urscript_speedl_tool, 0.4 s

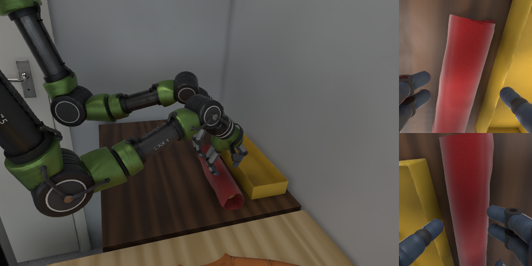R 113 484 688, 7 97 22, -94 14 -30, 50, tips 0 -34 145, 12 32 147, -12 33 147. L 81 484 791, 16 99 -3, 91 -14 38, 79, tips 0 49 146, 12 -48 147, -12 -47 147. Base. Camera 1379, 3 48 88, 100 -7 0

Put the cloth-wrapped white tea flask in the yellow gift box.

speedl(in_tool([0.003, -0.002, 0.019, 0.00, 0.00, 0.02]), a=5) # right
rq_move(135) # right
set_thumb([0.000, -0.019, 0.000]) # right
set_index([0.000, 0.022, 0.000]) # right
set_middle([0.000, 0.021, 0.001]) # right
speedl(in_tool([0.002, 0.001, 0.020, 0.01, 0.00, 0.02]), a=5) # left
rq_move(96) # left
set_thumb([0.000, -0.003, 0.000]) # left
set_index([0.000, 0.003, 0.000]) # left
set_middle([0.000, 0.000, 0.000]) # left
set_base([0.000, 0.000, 0.000])
